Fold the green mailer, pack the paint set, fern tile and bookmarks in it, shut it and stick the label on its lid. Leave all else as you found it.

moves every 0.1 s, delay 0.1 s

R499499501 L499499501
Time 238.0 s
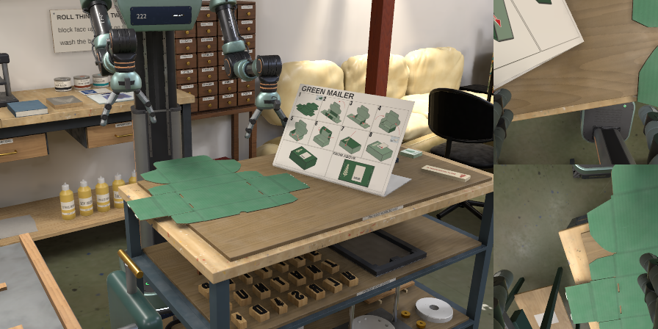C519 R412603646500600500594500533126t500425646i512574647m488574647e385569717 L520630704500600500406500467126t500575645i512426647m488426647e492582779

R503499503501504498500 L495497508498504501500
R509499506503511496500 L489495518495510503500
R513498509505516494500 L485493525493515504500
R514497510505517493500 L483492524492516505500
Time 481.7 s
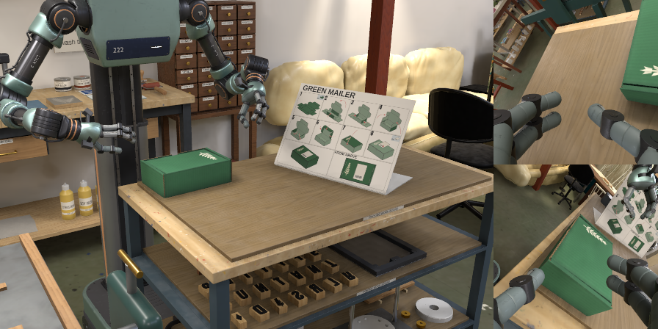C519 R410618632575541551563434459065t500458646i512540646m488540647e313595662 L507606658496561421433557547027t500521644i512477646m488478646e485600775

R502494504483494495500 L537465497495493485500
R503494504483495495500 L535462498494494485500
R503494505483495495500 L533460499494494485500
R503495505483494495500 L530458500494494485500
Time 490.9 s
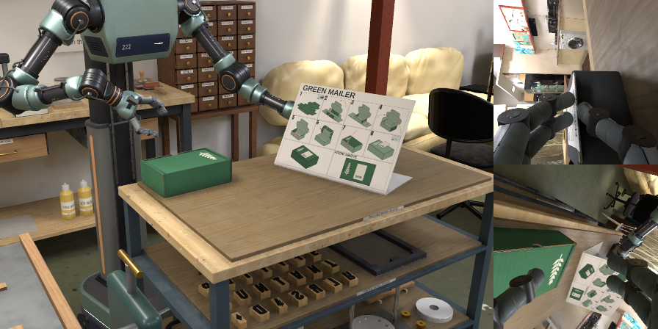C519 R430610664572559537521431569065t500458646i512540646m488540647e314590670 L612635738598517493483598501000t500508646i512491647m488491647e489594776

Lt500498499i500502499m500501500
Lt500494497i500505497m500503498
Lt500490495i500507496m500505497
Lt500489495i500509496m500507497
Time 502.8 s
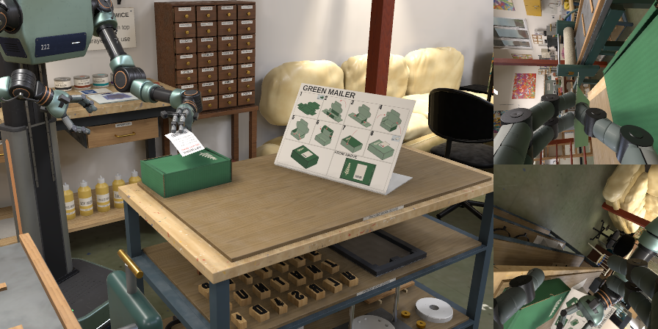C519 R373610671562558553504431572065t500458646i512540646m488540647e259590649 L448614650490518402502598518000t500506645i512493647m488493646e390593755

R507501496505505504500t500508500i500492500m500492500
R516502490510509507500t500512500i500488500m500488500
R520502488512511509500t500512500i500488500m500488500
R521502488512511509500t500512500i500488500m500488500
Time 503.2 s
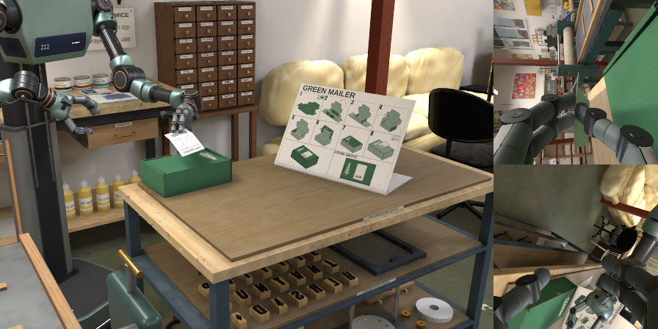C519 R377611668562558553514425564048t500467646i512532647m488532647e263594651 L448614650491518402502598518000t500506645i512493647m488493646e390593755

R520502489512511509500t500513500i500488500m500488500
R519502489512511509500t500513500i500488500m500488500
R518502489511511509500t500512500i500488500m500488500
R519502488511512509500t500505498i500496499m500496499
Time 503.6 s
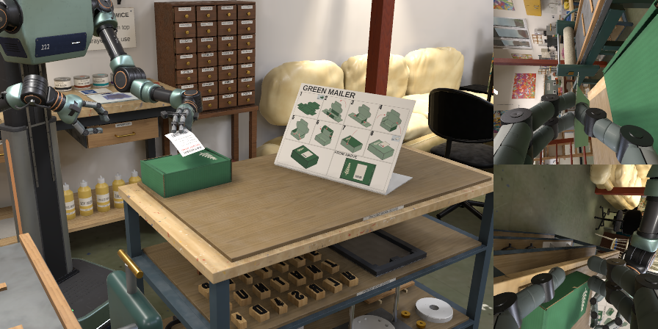C519 R386612663563557553534418547019t500482646i512518647m488518647e274600655 L448614650491518402502598518000t500506645i512493647m488493646e390593755

R520502488511512509500t500515494i500488496m500488496
R520503488512512509500t500502499i500498499m500498499
R520503488512511509500t500510496i500492497m500491497
R519502488512511509500t500495503i500501502m500502502
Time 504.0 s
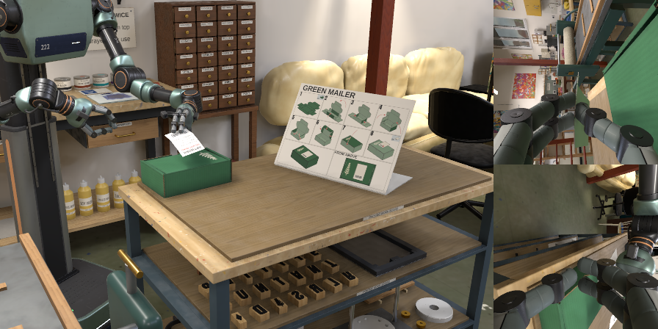C519 R394613658564556552551418525001t500492643i512510645m488510645e285603656 L448614650491518402502598518000t500506645i512493647m488493646e390593755

R519501488512511509500t500503500i500498500m500498500
R518502488511511509500t500494503i500503502m500503502
R519502488511512509500m500502501
R520502489511512509500
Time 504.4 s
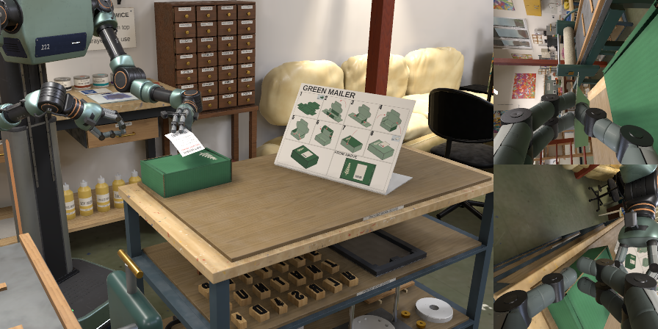C519 R403615652565556552564423502001t500491644i512510646m488509646e295604656 L448614650491518402502598518000t500506645i512493647m488493646e390593755

R520502489512511509500
R519502488512511508500
R519502488512512508500
R519502488511512509500
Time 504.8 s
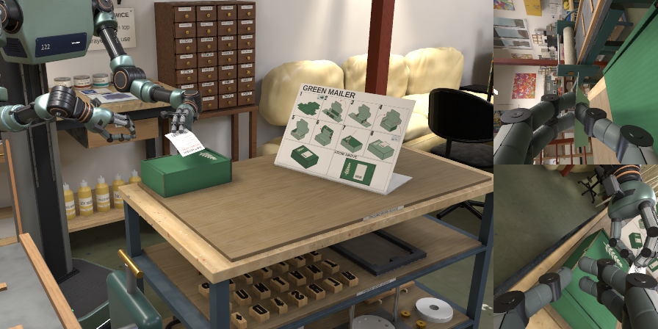C519 R411616647566555551572434478005t500488645i512511646m488510646e304603656 L448614650491518402502598518000t500506645i512493647m488493646e390593755

R519502488511511509500
R519502489511511509500
R519502488512511509500
R519501488512512509500
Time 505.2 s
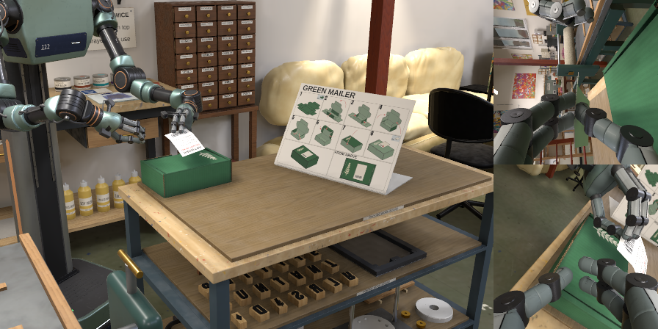C519 R420617642567556549575449457005t500488645i512511646m488510646e313601654 L448614650491518402502598518000t500506645i512493647m488493646e390593755

R519501488512512509500
R519502489511511508500
R520502488511511508500
R520502488511511509500
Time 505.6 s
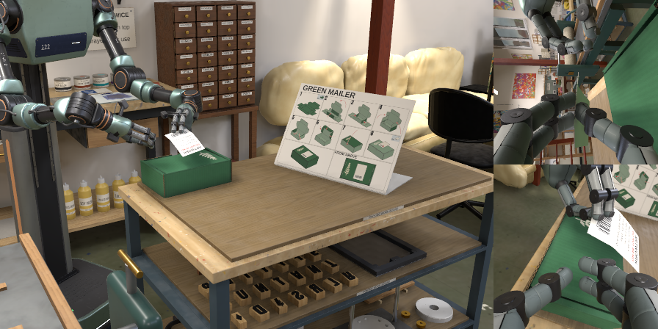C519 R428619636567556548571468438005t500488645i512511646m488510646e322597653 L448614650491518402502598518000t500506645i512493647m488493646e390593755

R520501488512512509500
R519501488512512509500
R519502488512512509500
R518501489511511508500
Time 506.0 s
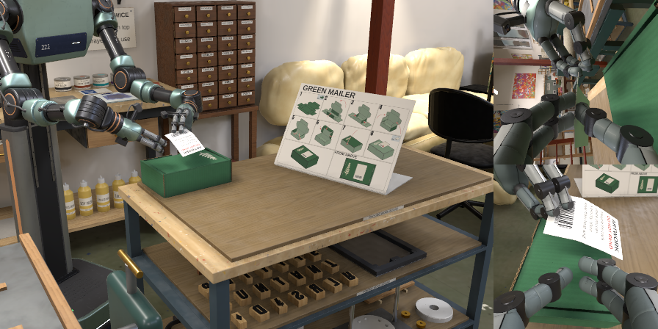C519 R437620631568557547562490422005t500488645i512511646m488510646e331592650 L448614650491518402502598518000t500506645i512493647m488493646e390593755

R511500494506506505500
hold
hold
hold
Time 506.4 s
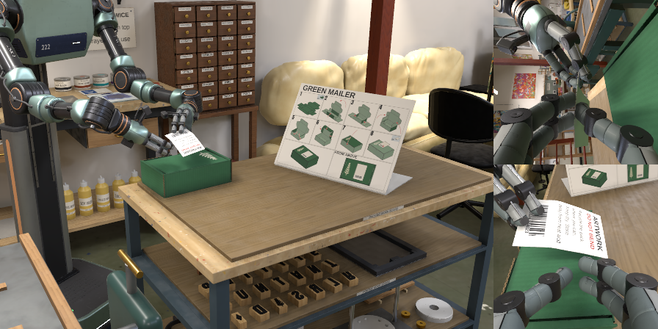C519 R441620628567557547557500418005t500488645i512511646m488510646e337587648 L448614650491518402502598518000t500506645i512493647m488493646e390593755

R498499501500501500500
hold
L499504502501500501500
L496514504503500503500
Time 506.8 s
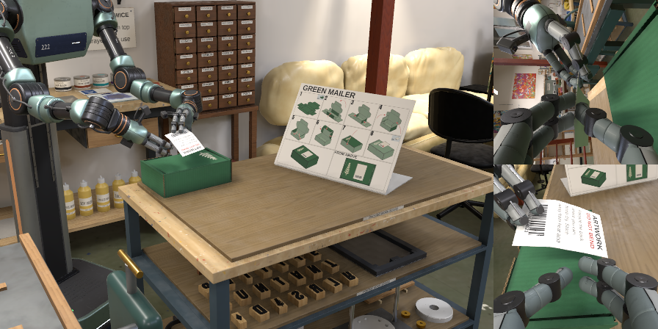C519 R441620628568557546556500417005t500488645i512511646m488510646e337587649 L448614650490518402502598518000t500506645i512493647m488493646e390593755

R504499504 L494521506507499505500
R513500510500499500500 L494522507510499507500
R520501515 L495517506512500508500
R523501517 L496513505514500510500
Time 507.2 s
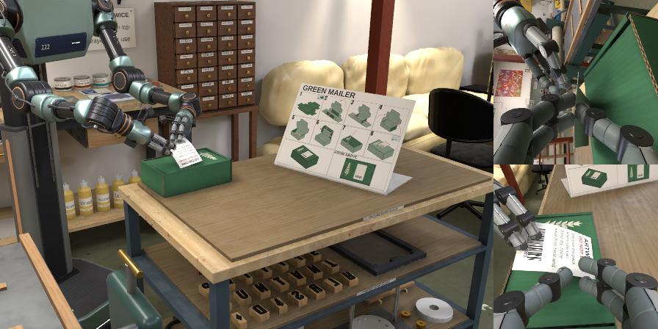C519 R445621630567557547557500418005t500488645i512511646m488510646e339586649 L446623652489528404494596528000t500506645i512493647m488493646e389594755

R522503516 L498508504515500510500
R520505515 L497507504516500510500
R515510512499499500500 L497505503513500508500
R508517506
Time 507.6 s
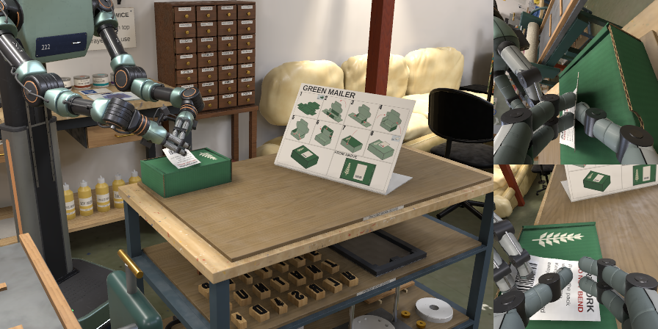C519 R454623637567557547557500418005t500488645i512511646m488510646e347581652 L445628654484546412480585548000t500506645i512494647m488493646e391592753

R503519503
R499515502 L499499502500500500500
R498510502
R497507501
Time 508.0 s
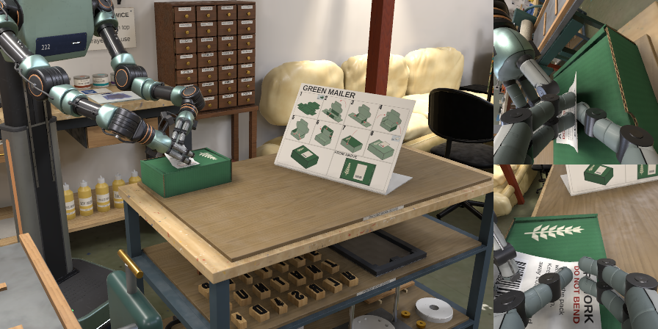C519 R456630637567557547558500418005t500488645i512511646m488510646e351576652 L445628654483548414478584551000t500506645i512493647m488493646e392591752

R496507502m500502501
R496506502m500503502
Rm500504502
R496506502m500505503
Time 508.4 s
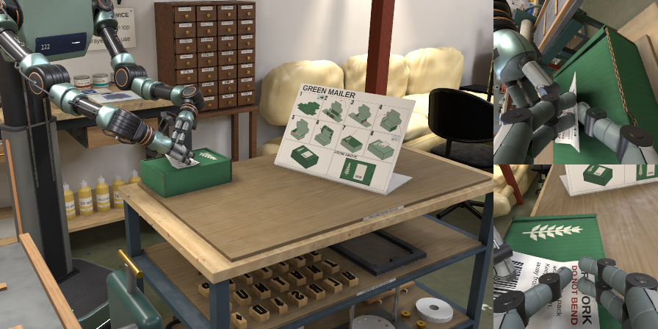C519 R456630637568557547558499418004t500488645i512511646m488508645e352575651 L445628654483548414478584550000t500507645i512493647m488494646e392590752

hold
Rm500506503
Rm500507504 Lt500495498i500505498m500503499
Rm500508504 Lt500501500i500501500m500501500
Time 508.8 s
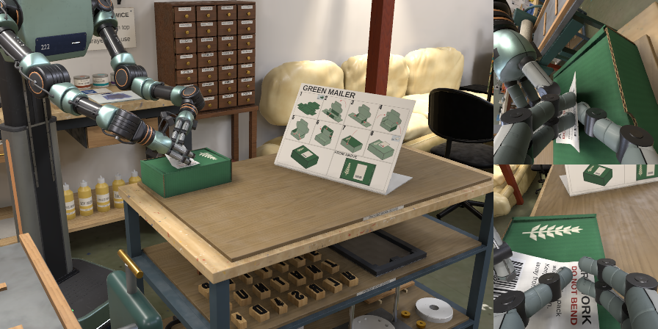C519 R456630637568557547558499418004t500488645i512511646m488508645e352574651 L445628654483548414478584550000t500507645i512493647m488494646e392590752

Lt500502500i500498500m500498500
Rm500509504 Lt500503500i500497500m500497500
Rm500510504 Lt500503500i500495500m500495500
Lt500508499i500492500m500492500
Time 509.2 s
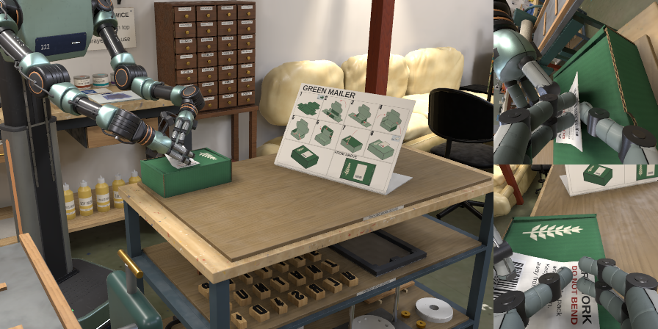C519 R456630637568557547558499418004t500488645i512511646m488508645e352574651 L445628654483548414479584550002t500510646i512491647m488491646e392590752

Rm500511504 Lt500512499i500490500m500491500
Rm500511505 Lt500511498
Rm500512505 Lt500508499
Rm500513505 Lt500504499m500498500
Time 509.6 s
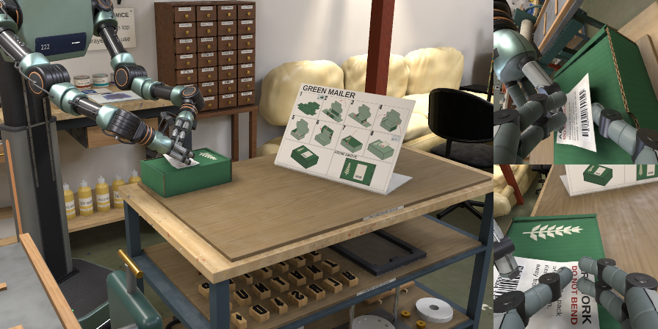C519 R456630637568557547558499418004t500488645i512511646m488508645e352574651 L445628654483548414479584550023t500522645i512482647m488483646e392590752

hold
Rm500514505 Lt500500499
Rm500515505 Lt500499500
Lt500498500
Rm500515505 Lt500497500
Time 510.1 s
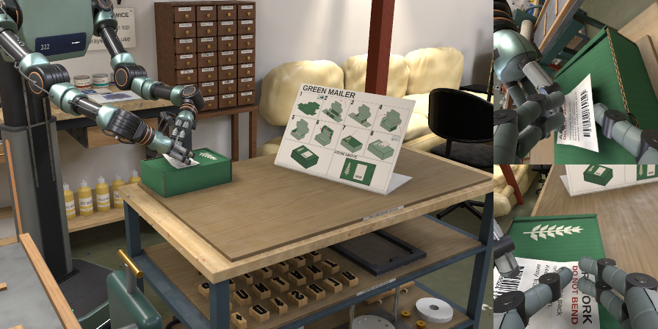C519 R456630637568557547558499418005t500488645i512511646m488509646e352574651 L445628654483548414479584550026t500524645i512481647m488481646e392590752

Rm500516506 L497499506
L491499514t500498500
L485499522t500498500
Rm500519506 L482498526t500498500
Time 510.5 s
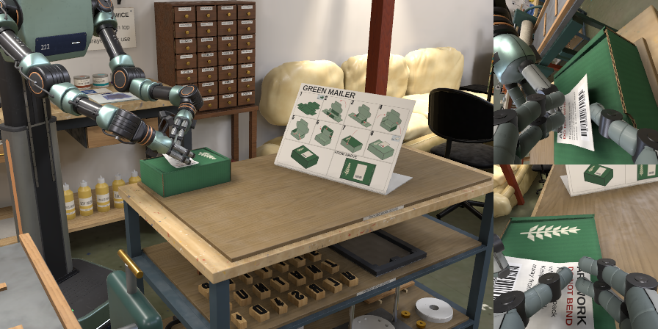C519 R456630637567557547558499418003t500488645i512511646m488506645e352574651 L443628656484548414479584550023t500521646i512481647m488481646e390592754

R495502502m500521507 L487489528
R496495502m500519505 L498477528
R496491503 L506469529
R494490508m500506501 L507466530
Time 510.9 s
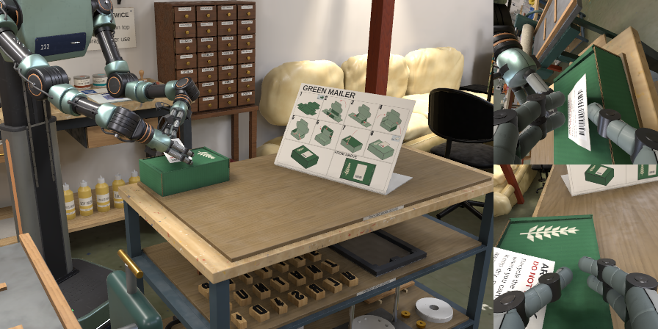C519 R455629638567558547558500418012t500488645i512511646m488523651e351576652 L440621668484548414479584550022t500520645i512481647m488481646e383599761

R490495513m500490497 L504471525
R490502513m500486496 L500483514
R493509508m500488496 L498495505
R497513503
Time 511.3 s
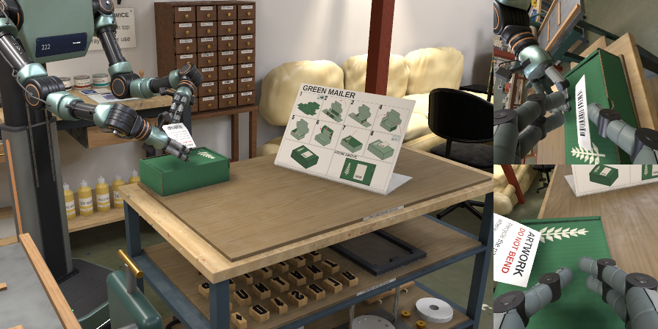C519 R453629642567558547557500418008t500488645i512511646m488516648e346584656 L441612676483548414479584550021t500520645i512481647m488481646e384601766

R499506501m500497499
R498495501 Lt500501500
R496489505m500499500
R493488510m500499500
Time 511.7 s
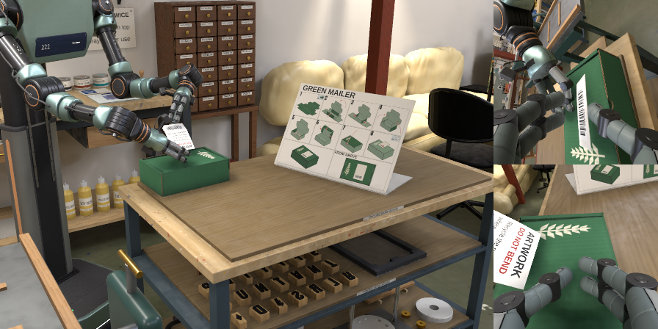C519 R452630642567558547557500418006t500488645i512511646m488512647e346585656 L442613676483548414478584551022t500520645i512481647m488481646e384601766

R490495513
R491503511
R494509508
R498513504
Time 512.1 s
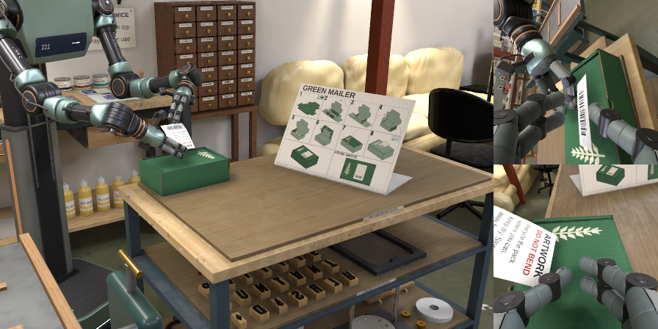C519 R449629646567558547557500418006t500488645i512511646m488511647e342590660 L441612676483548414479584550022t500521645i512481647m488481646e384601766

R499507501
R499494500
R496488504m500502501
R493487509 Lt500499500
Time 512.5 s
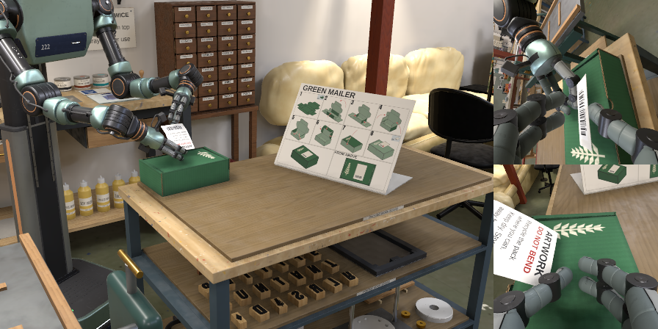C519 R449629647567558547557500418006t500488645i512511646m488510646e341590660 L442613676483548414478584550022t500521645i512481647m488481646e384601766

R490495513
R492504511
R495510507
R498513503
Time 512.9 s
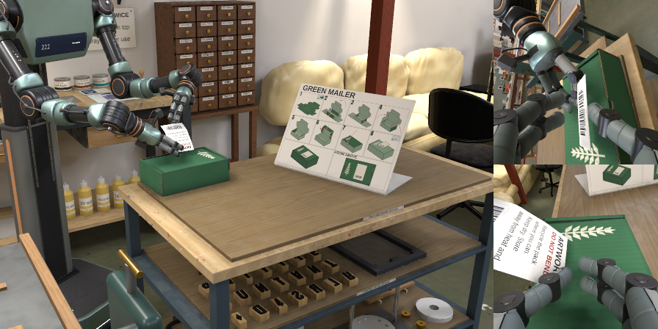C519 R446629651567558547557500418006t500488645i512511646m488511647e338594663 L441612676483548414479584550022t500520645i512481647m488481646e384601766

R499506501
R499493501
R496488504 Lt500501500
R493487510
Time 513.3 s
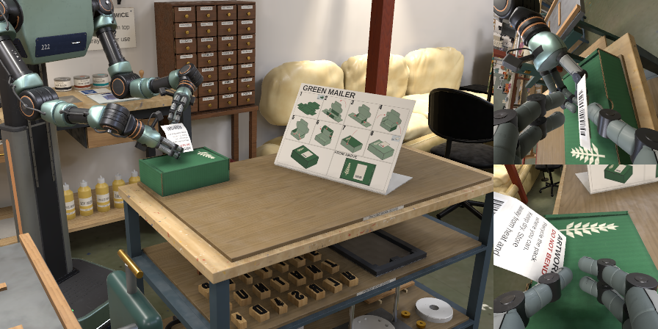C519 R446629651567558547557500418006t500488645i512511646m488511647e338595664 L442613676483548414478584550022t500520645i512481647m488481646e384601766

R490496513
R492503512
R495510507
R498513503
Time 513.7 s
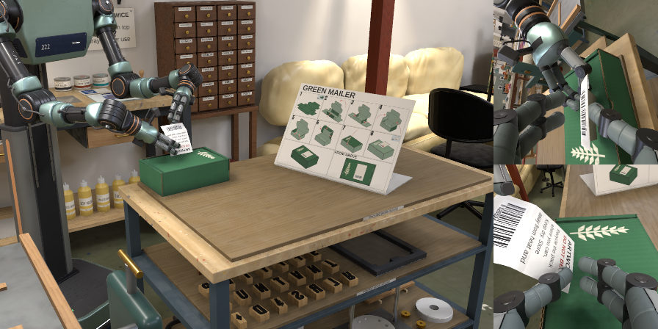C519 R443629656567558547557500418006t500488645i512511646m488511647e335598667 L441612676483548414479584550023t500521646i512481647m488481646e384601766

R499511500
R498506500
R498501501m500501501 Lt500499500
R498493501
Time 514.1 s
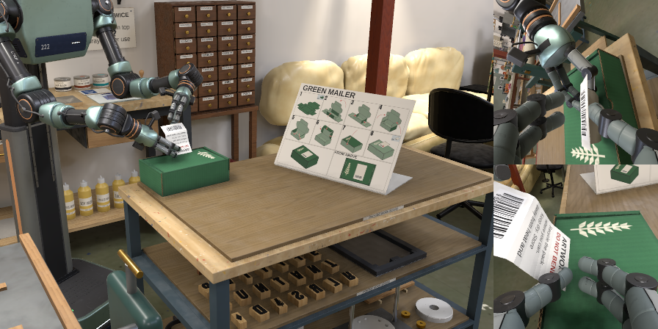C519 R443631656568557547558499418006t500488645i512511646m488510646e334598668 L441612676483548414479584550023t500521646i512481647m488481646e384601766

R498489500m500501501
R499491500
hold
hold
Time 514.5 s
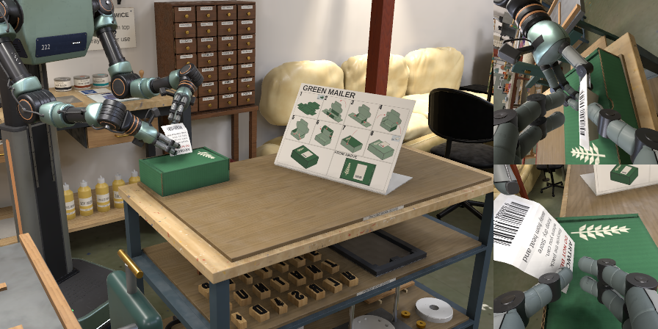C519 R443629656567558547557500418006t500488645i512511646m488512647e334598668 L442612676483548414479584551022t500520645i512481647m488481646e384601766

R499498501m500499499
hold
hold
L499499500t500501500
R499498501
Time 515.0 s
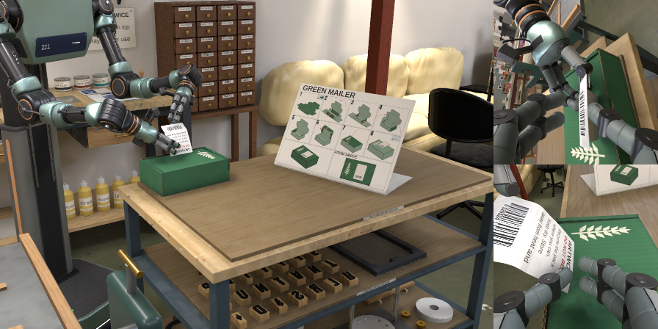C519 R443628656567558547558500418006t500488645i512511646m488511646e334598668 L442612676483548414478584550022t500520645i512481647m488481646e384601766

L498499500
hold
hold
R498494488t500496500i500504500m500504500
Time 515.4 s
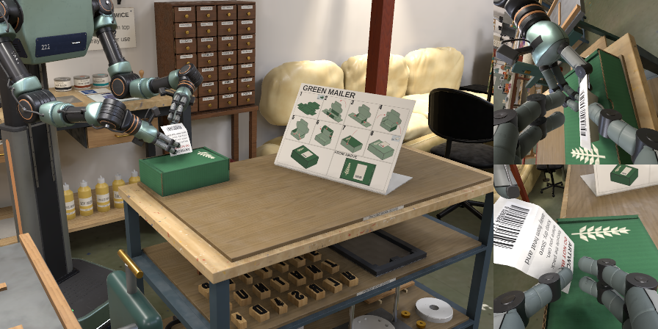C519 R443628656567558547557500418006t500488645i512511646m488510646e334598668 L441612676483548414479584550023t500521646i512481647m488481646e384601766

R497490475t500495500i500505500m500505500
R495488467 Lt500499500
R493489468 L499498500
R492489468 L500489499
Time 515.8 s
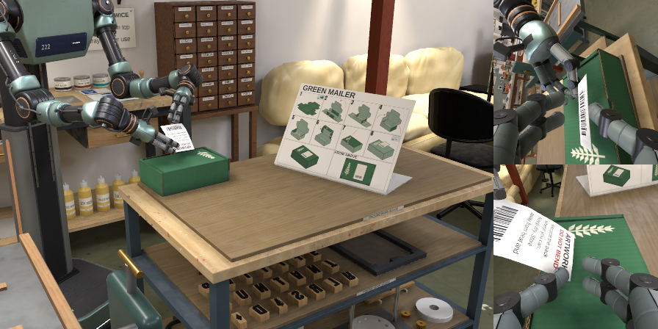C519 R442625648567558547558500418014t500484645i512515646m488514646e335595662 L441613676483548414478584550022t500521646i512481647m488481646e384601766

R492490469 L501481497498500499500
R492490470 L501482492494500496500
R492491471 L501488488490500493500
R494493481 L500495485487500491500
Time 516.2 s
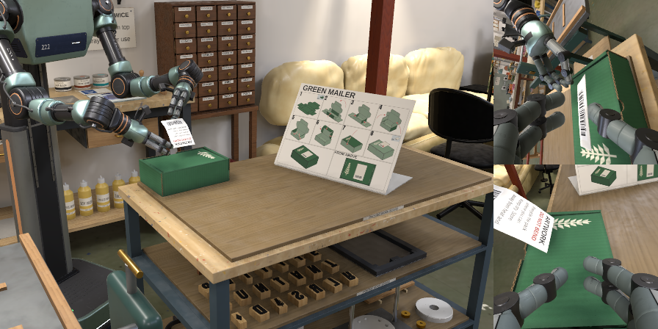C519 R439622634567558547558500418015t500483645i512516646m488515646e334591652 L442607674484545412480586548022t500520645i512481647m488481646e385600765

L500500485486500491500
L500503485486500491500
L501504483486499491500
L502506481488499492500t500501500
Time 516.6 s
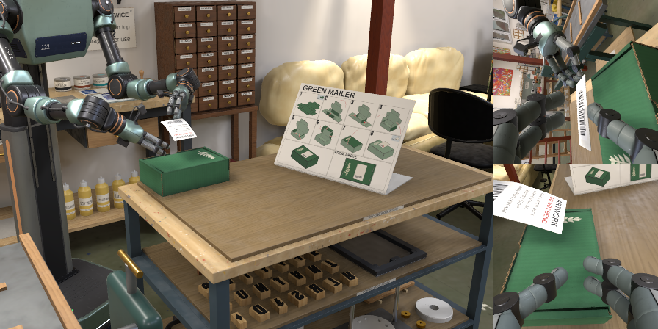C519 R438620629567558547558500418015t500483645i512516646m488515646e334589649 L443606667489530405492595531022t500520645i512481647m488481646e382601764

L503507480491500494500
L504508480495500496500
L504508482
L502505489
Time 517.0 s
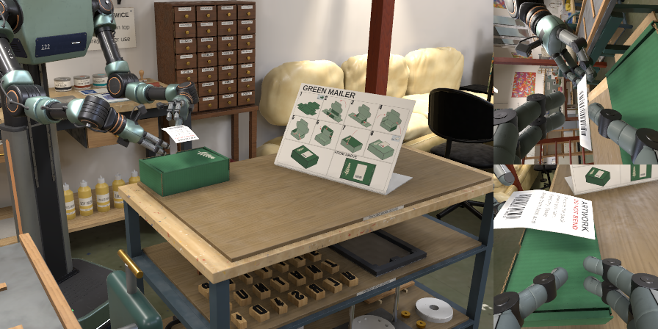C519 R438620629567558547557500418015t500483645i512516646m488515646e334589649 L444609658491518402501598518023t500521646i512481647m488481646e383599760

hold
hold
Lt500499500
hold
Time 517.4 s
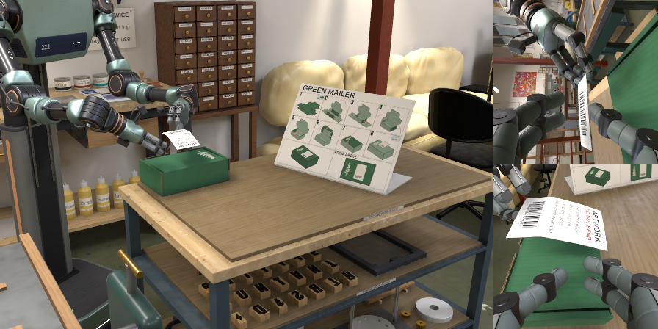C519 R438620629567558547557500418015t500483645i512516646m488515646e334589649 L445611655492518402501598517023t500521646i512481647m488481646e384598758

hold
hold
R507500507499499495500t500497500i500503500m500504500 L498508503503498502500
R514502512497499491500 L496517505506496505500
